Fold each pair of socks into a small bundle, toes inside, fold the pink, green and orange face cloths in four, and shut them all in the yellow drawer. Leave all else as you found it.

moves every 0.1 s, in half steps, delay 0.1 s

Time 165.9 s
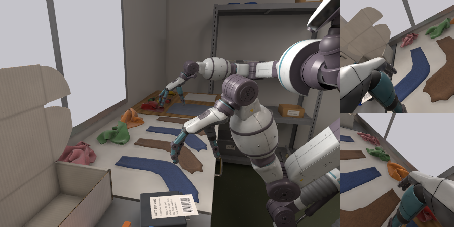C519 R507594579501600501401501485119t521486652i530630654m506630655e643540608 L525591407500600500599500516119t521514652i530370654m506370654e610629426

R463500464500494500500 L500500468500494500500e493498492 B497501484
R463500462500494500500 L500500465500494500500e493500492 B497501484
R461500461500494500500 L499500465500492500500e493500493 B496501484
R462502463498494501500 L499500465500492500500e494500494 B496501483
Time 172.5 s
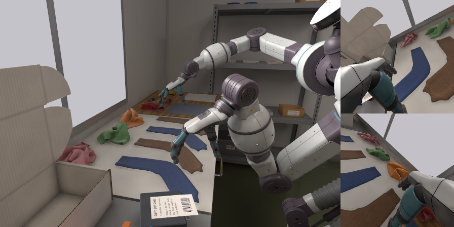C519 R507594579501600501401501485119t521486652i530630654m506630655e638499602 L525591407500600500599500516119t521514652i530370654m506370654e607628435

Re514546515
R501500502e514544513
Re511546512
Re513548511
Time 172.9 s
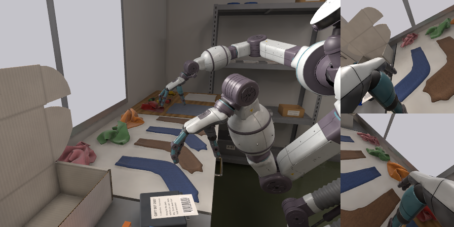C519 R507594579501600501401501485119t521486652i530630654m506630655e640509605 L525591407500600500599500516119t521514652i530370654m506370654e607628435

Re511546510
R500498500e508542508
R500498500e508540506 Le502500499
Re507542504
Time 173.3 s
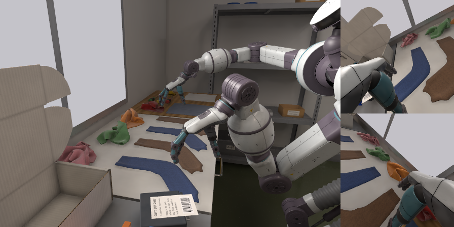C519 R507594579501600500401501485119t521486652i530630654m506630655e642517606 L525591407500600500599500516119t521514652i530370654m506370654e607628435

R501500502e507542504
Re509540504
Re507538502
R498500501502500501500e504538501
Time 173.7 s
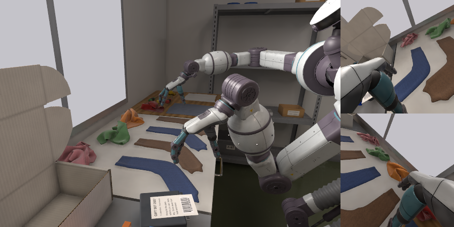C519 R507594579501600500401501485119t521486652i530630654m506630655e643525607 L525591407500600500599500516119t521514652i530370654m506370654e607628435

R498500501e500538500
Re502540499
hold
hold
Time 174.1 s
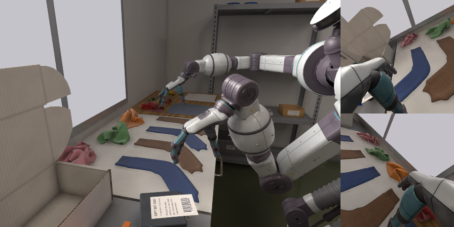C519 R507594579501600501401501485119t521486652i530630654m506630655e644532607 L525591407500600500599500516119t521514652i530370654m506370654e607628435

hold
hold
hold
L497498503
L491488513501504504500e491500498
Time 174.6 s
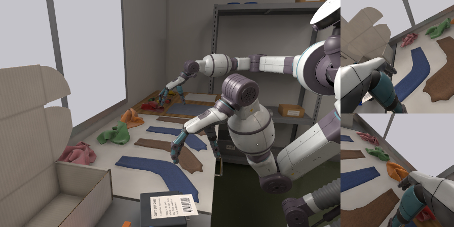C519 R507594579501600501401501485119t521486652i530630654m506630655e644532607 L525591407500600500599500516119t521514652i530370654m506370654e607628435

L480476528501508510500e486498493
L472460544500514516500e480498489
L465446563501518520500e474494486
L461434580502524524500e466490482
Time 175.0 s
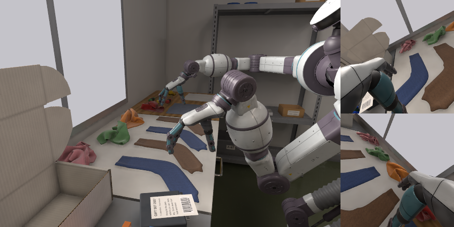C519 R507594579501600501401501485119t521486652i530630654m506630655e644532607 L519584415491600500599509507119t521514652i530370654m506370654e603627433

L460424599503530526500e461488479
L465416619506534530500e457486476
L476412639506540530500e452484473
L491412655506544530500e449484470
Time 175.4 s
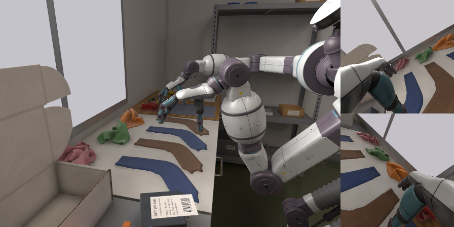C519 R507594579501600501401501485119t521486652i530630654m506630655e644532607 L511565442471596507594529482119t521514652i530370654m506370654e594624428

L510416671506550530500e446480467
L531428680507552525500e445478465
L552444683505556519500e444474461
L569464683504558514500e441470457
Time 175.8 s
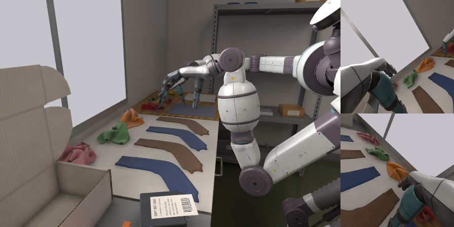C519 R507594579501600501401501485119t521486652i530630654m506630655e644532607 L516552474461590518579543456119t521514652i530370654m506370654e582619421

L577484676499560511500e436464455
L578506664494558508500e430456452
L573528646488554503500e427448449
L568552625487548497500e428442445
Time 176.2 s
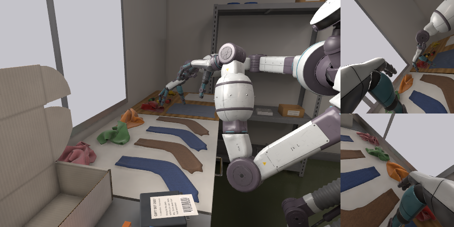C519 R507594579501600501401501485119t521486652i530630654m506630655e644532607 L531552507464590526554543427119t521514652i530370654m506370654e567609412

L562570602483544492500e431438444
L555586576482538486500e437438442
L545594554481530482500e444436442
L534600535480524480500e450438443
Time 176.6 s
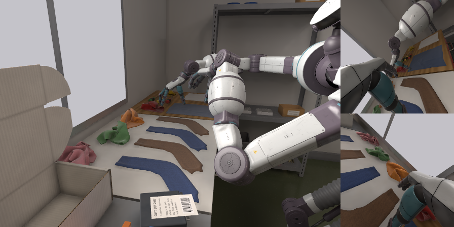C519 R507594579501600501401501485119t521486652i530630654m506630655e644532607 L542568524476595520536528411119t521514652i530370654m506370654e554596402

L523598517480518480500e455440448
L513594501482512480500e462446450
L504586491484508479500e467450455
L498574486485504481500e473456460
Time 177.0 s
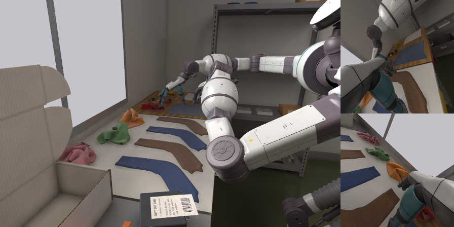C519 R507594579501600501401501485119t521486652i530630654m506630655e644532607 L546587525489599509530512405119t521514652i530370654m506370654e546585393

L495562483487500483500e479462466
L495548483490500486500e484468471
L496536485493500489500e490476478
L496522491496500493500e492484486
